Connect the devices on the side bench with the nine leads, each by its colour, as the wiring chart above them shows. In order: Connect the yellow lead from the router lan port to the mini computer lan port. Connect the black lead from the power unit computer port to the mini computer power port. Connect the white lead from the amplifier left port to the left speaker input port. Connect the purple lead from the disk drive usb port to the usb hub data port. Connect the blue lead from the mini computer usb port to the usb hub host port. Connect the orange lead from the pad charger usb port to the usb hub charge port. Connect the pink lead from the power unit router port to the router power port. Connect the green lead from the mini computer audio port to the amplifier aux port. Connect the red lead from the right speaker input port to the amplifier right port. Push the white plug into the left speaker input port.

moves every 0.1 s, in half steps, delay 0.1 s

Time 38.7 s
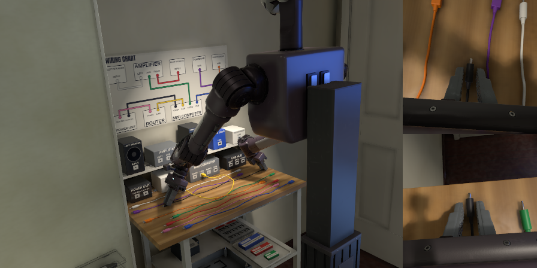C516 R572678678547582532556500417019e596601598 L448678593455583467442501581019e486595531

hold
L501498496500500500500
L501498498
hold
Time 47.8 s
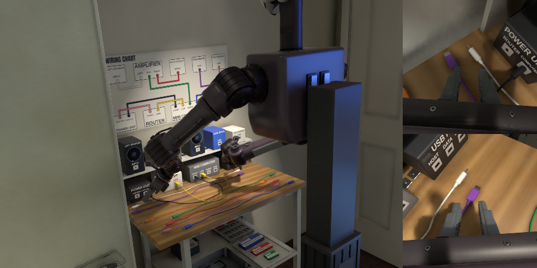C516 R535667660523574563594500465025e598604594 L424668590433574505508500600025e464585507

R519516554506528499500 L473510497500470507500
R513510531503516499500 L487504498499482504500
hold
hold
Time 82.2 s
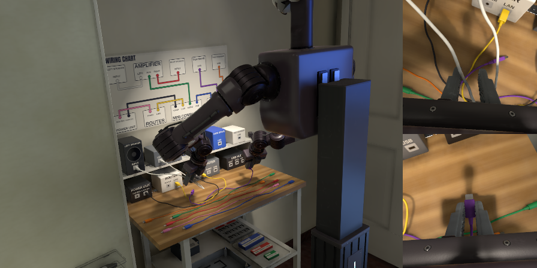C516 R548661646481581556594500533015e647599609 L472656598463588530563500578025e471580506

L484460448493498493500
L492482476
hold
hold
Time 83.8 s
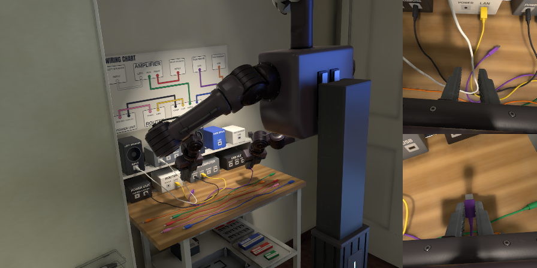C516 R548661646481581556594500533015e647599609 L472650599477588542588500548025e467573497

L509500526506534502500
L509500526506534502500
L510502524504534501500
L512500525504536501500
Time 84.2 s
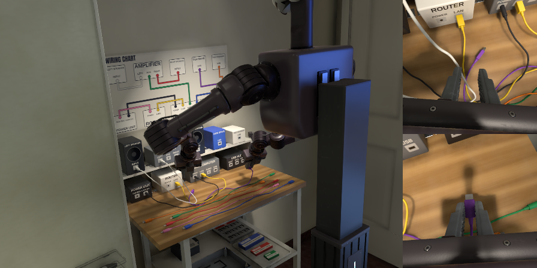C516 R547661646481581556594500533015e647599609 L473651606489586550598500522025e466572498

L512500525504536501500
L510500524504534501500
L510500524504534501500
L510502524504534501500
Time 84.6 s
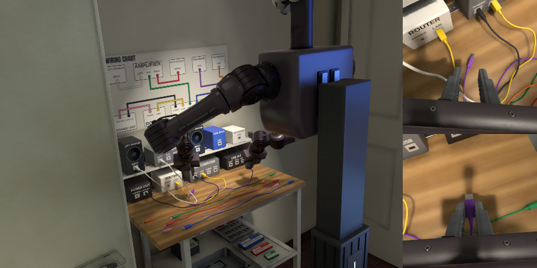C516 R547661646481581556594500533015e647599609 L475651611503584554600500495025e466572501

L509512523504532501500
L507528519503530499500
L502544511503520499500
L497556505503508499500
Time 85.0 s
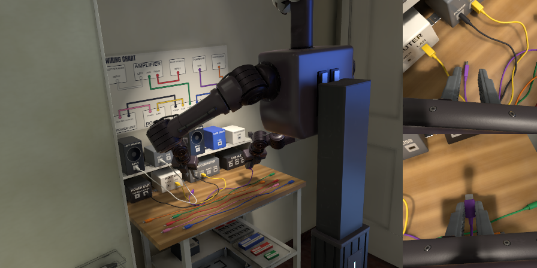C516 R548661646481581556594500533015e647599609 L476656617516583554596500471025e466573507

L497564498500502500500
L494560498
L497542498e508512520
hold
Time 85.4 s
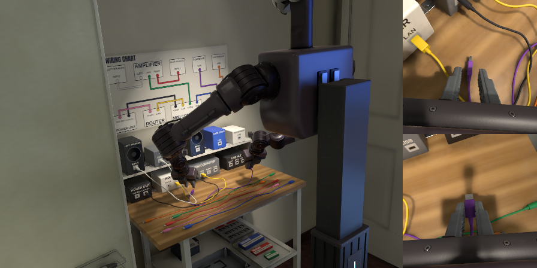C516 R548661646481581556594500533015e647599609 L475670617518583554595500469025e469579511

hold
hold
L510504507500500500507
L519512515500502500515
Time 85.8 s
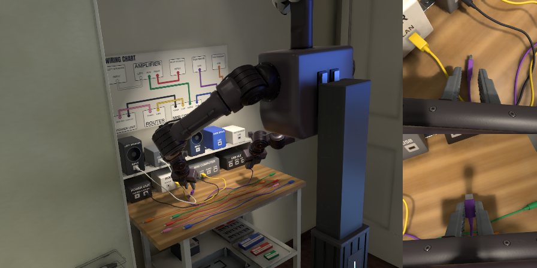C516 R548661646481581556594500533015e647599609 L475671617517582554595500469025e469579512

L524514518
L519512518
L516514508
L510512499
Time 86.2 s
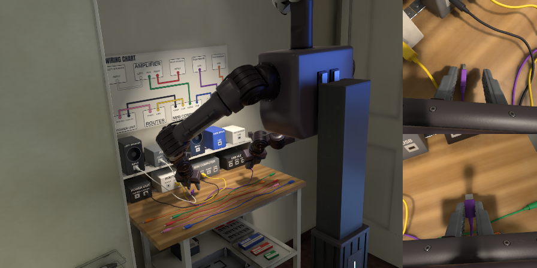C516 R548661646481581556594500533015e647599609 L479674621518582554595500468040e472581517

L511506495
L511500495
L513496495
L512494493500500500496
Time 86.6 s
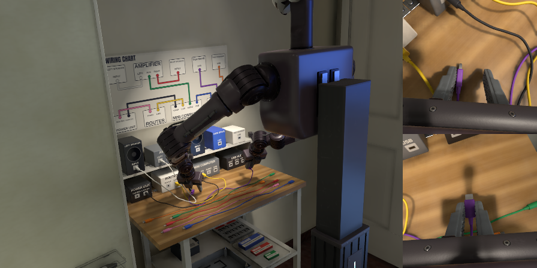C516 R548661646481581556594500533015e647599609 L481676620518583554595500468040e472582517

L502492489
L493490486500500500490
L483488482
L481488482
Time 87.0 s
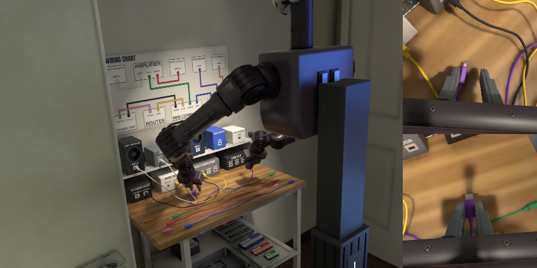C516 R548661646481581556594500533015e647599609 L481674618518583554595500469030e472582514

L486492488
hold
hold
hold
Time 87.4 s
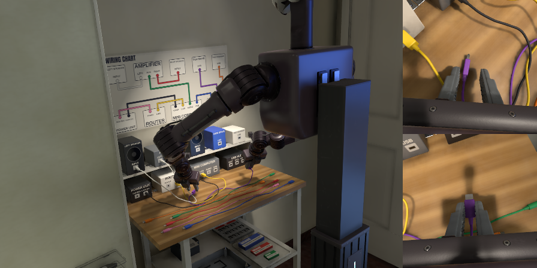C516 R547661646481581556594500533015e647599609 L478673616518583554595500468030e470580512

L502506511500510500486
L500514522500516500500
L500516517500512500500
L502518504
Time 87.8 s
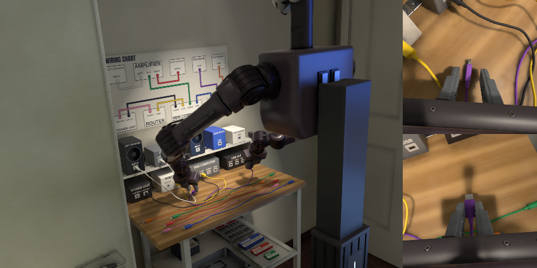C516 R548661646481581556594500533015e647599609 L478675619522582552592500462030e471581517

L503514499
L501510498
hold
hold
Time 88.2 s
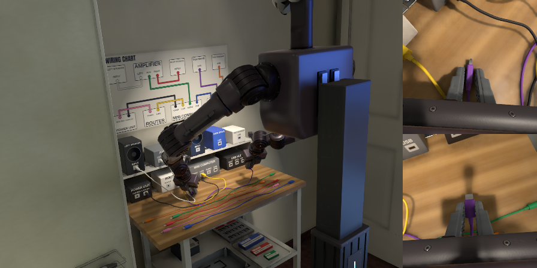C516 R548661646481581556594500533015e647599609 L478679620522583552592500461016e473582519

L501498498500500500484
hold
hold
hold
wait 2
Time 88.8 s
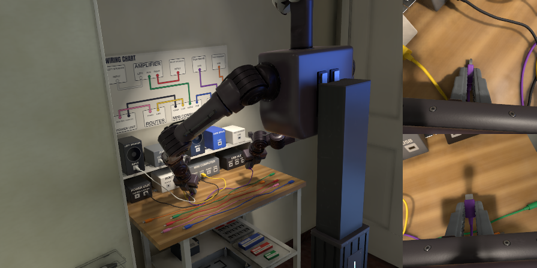C516 R548661646481581556594500533015e647599609 L478679620523583552592500461008e473582520

R504502512500496500500 L509472504
R507504526500490500500 L518444512
R509506530500488500500 L531434518500496493500
R509506530500490500500 L542438521501492481500
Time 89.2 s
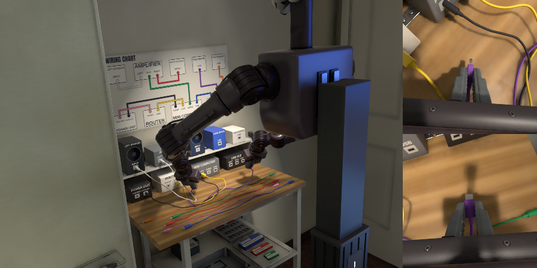C516 R548662650478581555593500537015e648600607 L480671622523582552592499461008e471580518

R507504529500490500500 L548446525502488475500
R504504529500490500500 L551454527504486469500e503502509
R506504531500490500500 L554458527503484466500
R506504531499490502500 L551456527502484468500
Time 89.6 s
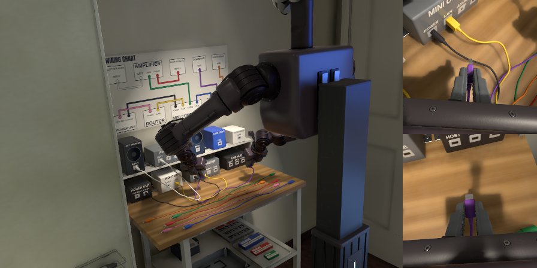C516 R549663657474581553590500544015e649600606 L491660628534575556593480470008e471580518

R507504529502490501500 L554458527502484468500
R507504529502490501500 L553458526503484466500
R506504531500490500500 L548462525505486467500
R504504529500490500500 L543466526505486467500
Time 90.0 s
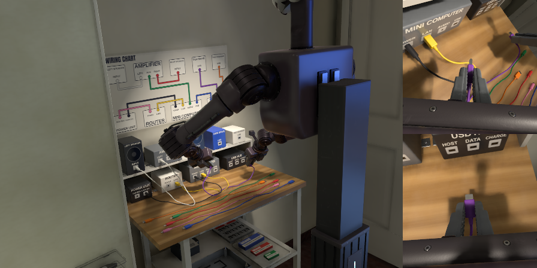C516 R550665664470581551586500551015e650600606 L502650634544564563589457481008e473583518

R503506528500492500500 L535474526502484468500
R501506527500492500500 L534480525502484468500
R498506525500494500500 L529484525504484469500
R494508523500496500500 L528486523505484467500
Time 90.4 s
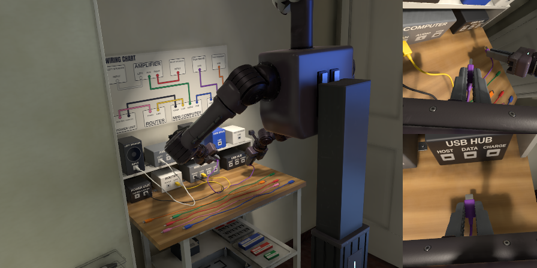C516 R550666671467581548582500557015e649599607 L510645640551551570577437490008e478588519

R492508519 L523488523503484466500
R491506518502498501500 L523488523502484468500
R492508516 L525486524504484469500
R490508515 L525486524505484467500
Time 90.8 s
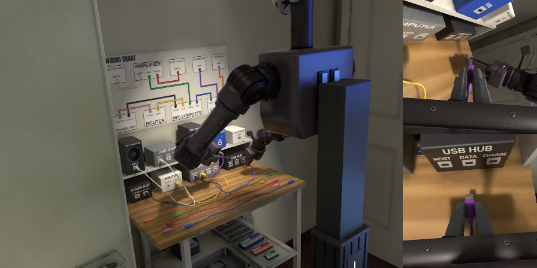C516 R548669676465581548581500558015e645600609 L515643646552536577559420497008e484594520

R490506515 L523488523502484468500
R490506515 L523488523502484468500
R490506515 L522488524502484468500
R489504512 L522488524504484469500
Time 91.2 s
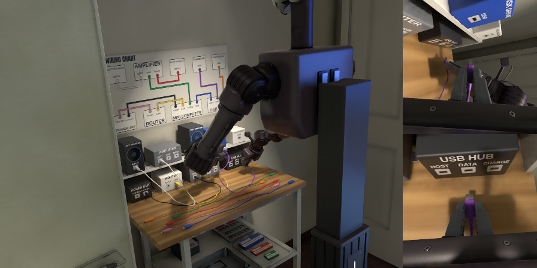C516 R546670679465580548581500558015e641600610 L520641652550522584540409500008e492600521

R491502511 L518486527505484467500
R493500510 L514488529504484469500
R494500508 L503492538502486472500
R493498510e482494512 L492492545501488477500
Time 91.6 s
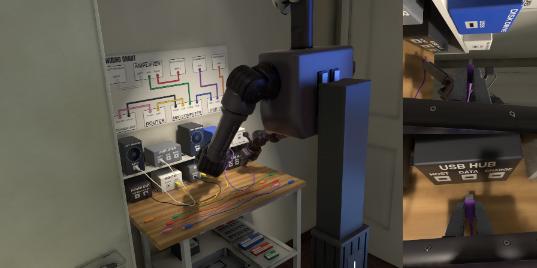C516 R544672682465580548581500558015e637600611 L524638659542507590514401501008e502605524

R493498510 L486494546502492482500
R494498508 L486496539502494487500
L491496520500496493500
L498496503499498497500
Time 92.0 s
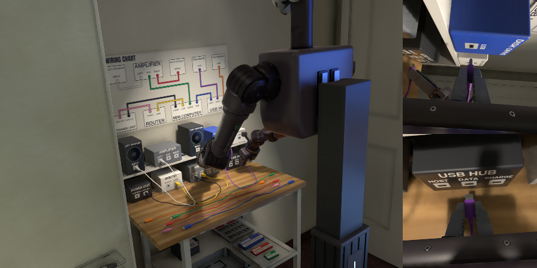C516 R542672685465580548581500558015e635599613 L521638670537500593501400500008e507603535

hold
hold
hold
hold
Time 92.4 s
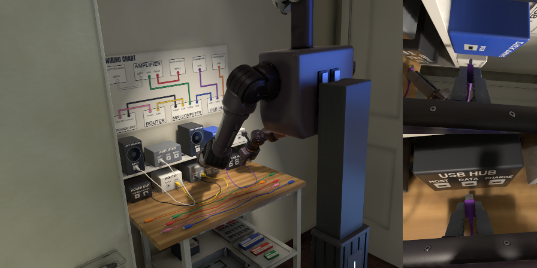C516 R542671685465580548581500558015e635599613 L521638669537501593500400501008e507603536

R497498498 L499498497
R494498498 L499498494
R495498497
hold
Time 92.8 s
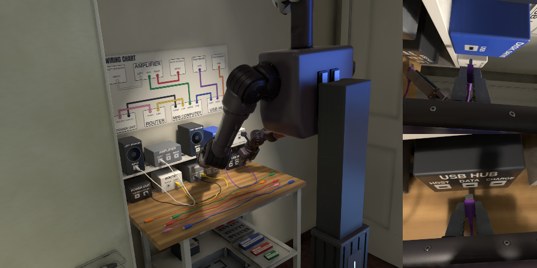C516 R542672685465580548581500558015e634599613 L521638669537501593500400501008e507603536

hold
L499498497
R499498497
R499498502 L496498502
R496496509498500499500 L489498509501498498500
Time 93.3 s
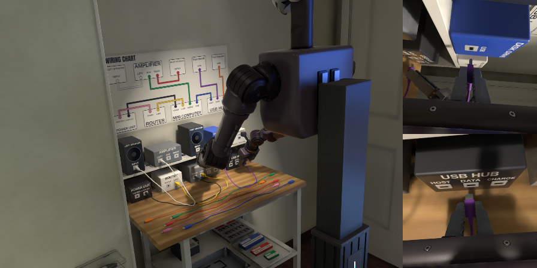C516 R541672685465580548581500558015e634599613 L520638670537501593500400501008e507603536

R494496513 L488496511
R495498511 L490498508
R494496508 L493498507
R494496508 L493496507
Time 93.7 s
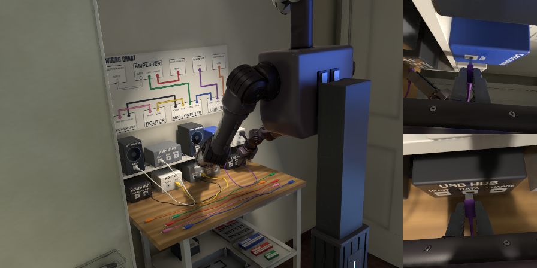C516 R540672688466581547581500558015e631599614 L518638672536500593500400500008e507601539

R493496510 L493496507
R491496513 L489496509
R489494517 L487496515
L484494520502498501500
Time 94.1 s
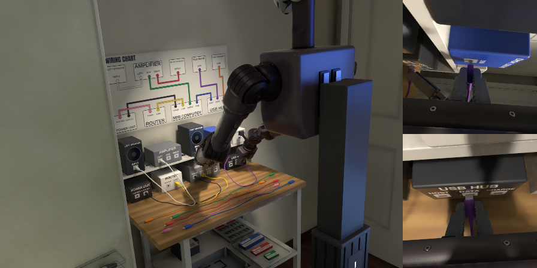C516 R540671688466582546581500559015e629598615 L517638673537500593500400501008e506599543

R487494520 L482494519
R483492525
R483492529
hold
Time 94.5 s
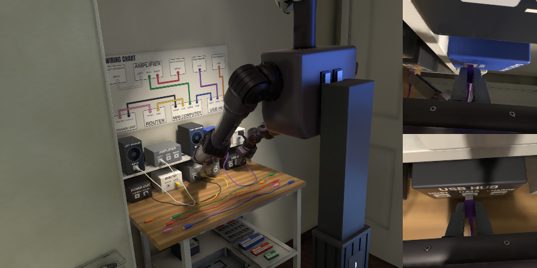C516 R540671688467583545580500559015e627598616 L516638675537501593500400501008e506596547

hold
R481492528 L495496504
L499498497500498500517
R481492528
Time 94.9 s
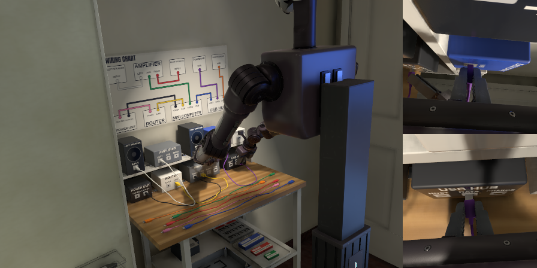C516 R540671689467583544580500560015e627598616 L516638675536501593500400501008e506597546

L499498497503502499500
hold
R482490524
R492494509507508507500
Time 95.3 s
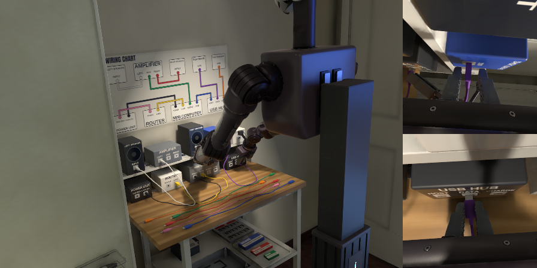C516 R540672689468583545580499559015e627598616 L517637674537500593500400500025e506597545

R502496494506510506500
R504496491
hold
hold
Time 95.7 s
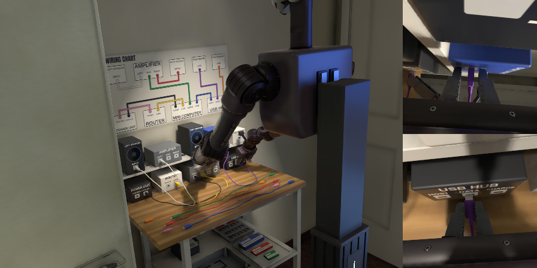C516 R540672688467582548583500556015e630599614 L515638675537501593500400501025e506598544

R499496497
R497498505
R491498510
R489496512
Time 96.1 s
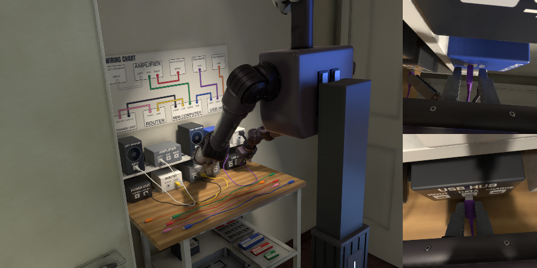C516 R540672689468582548583500556015e630599614 L516638675537500593500400500025e506598544

R488494514502500501500
R486492517
R486490522
hold
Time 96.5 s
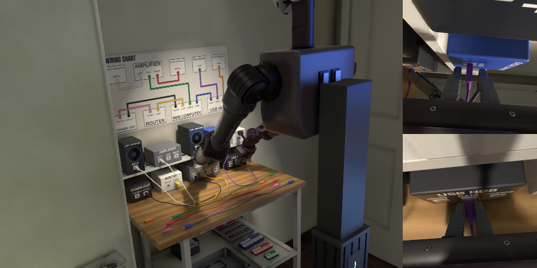C516 R539672690469582547583500556015e627598615 L517638674537500593500400500025e506598544

hold
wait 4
R488490514 L497500501
hold
hold
